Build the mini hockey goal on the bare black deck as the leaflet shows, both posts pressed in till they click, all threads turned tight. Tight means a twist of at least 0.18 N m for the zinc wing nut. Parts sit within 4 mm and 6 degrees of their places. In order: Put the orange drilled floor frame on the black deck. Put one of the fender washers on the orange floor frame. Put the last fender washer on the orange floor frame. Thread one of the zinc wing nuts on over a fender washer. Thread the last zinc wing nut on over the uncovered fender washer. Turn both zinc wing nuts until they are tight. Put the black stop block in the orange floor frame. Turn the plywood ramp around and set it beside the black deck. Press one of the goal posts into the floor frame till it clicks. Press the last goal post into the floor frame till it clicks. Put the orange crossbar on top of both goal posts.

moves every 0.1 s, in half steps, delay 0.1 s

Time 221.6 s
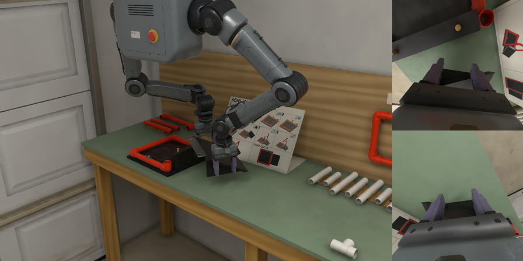C521 R521698638503600505403504476064e573594582 L506694701501600507597497522064e427619716

R462494540505540504500 L552500502500536500500
R465494543503540503500 L553498500500536500500
R466494546503538503500 L547500497499536502500
R467494549503538503500 L546502495497536501500
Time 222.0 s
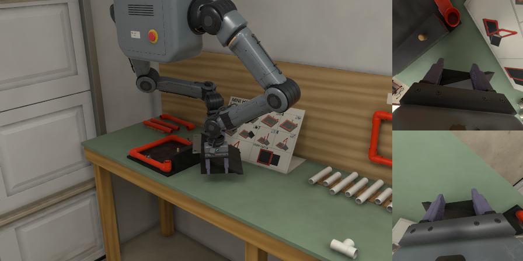C521 R513698641503600505400502505064e567599582 L516694706501600506600499494064e439616722

R469494554503540503500 L545504492497536501500
R467496558503540503500 L539504491500536500500
R466496559503540503500 L534506489498536499500
R465496563501540503500 L527508488497536501500
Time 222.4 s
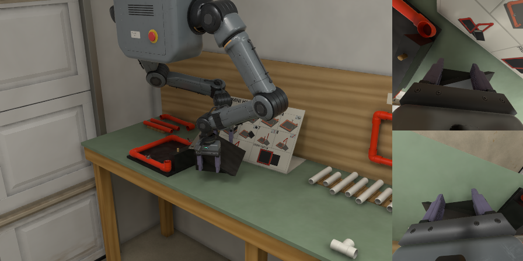C521 R505699648502600503405500532064e557606582 L526695709501600505594501467064e451611726

R463496567502540501500 L519508487497538501500
R458496569502540501500 L508510486497538501500
R446496570500540500500 L490512484496536500500
R438500568499536502500 L473514483496534500500
